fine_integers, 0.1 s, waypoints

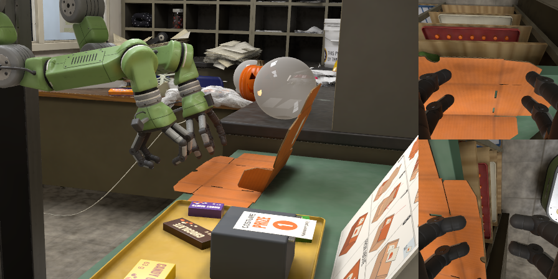R 469 -112 45, 25 11 -96, -97 2 -25, 48, tips 18 -32 131, 18 32 130, -18 32 130, -18 -31 131. L 510 86 50, 39 1 -92, -1 100 0, 93, tips 18 55 147, 18 -54 147, -18 -54 146, -18 55 147. Base. Camera 935 -1198 369, -31 93 -22, 95 32 3
46936,-11181,4523,-20306,20351,-1442,4775,1794,-3179,13075,1842,3196,13040,-1842,3194,13040,-1842,-3133,13055,51019,8639,5036,-129,27421,84,9309,1830,5464,14660,1842,-5445,14677,-1842,-5409,14619,-1842,5451,14712,0,0,0

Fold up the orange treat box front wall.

47105,-10906,4076,-20076,20125,-2289,4789,1793,-3179,13067,1842,3211,13026,-1842,3211,13026,-1842,-3211,13026,54081,7839,4713,-135,27943,88,9287,1825,5447,14663,1842,-5422,14682,-1842,-5454,14598,-1842,5383,14709,-72,24,2
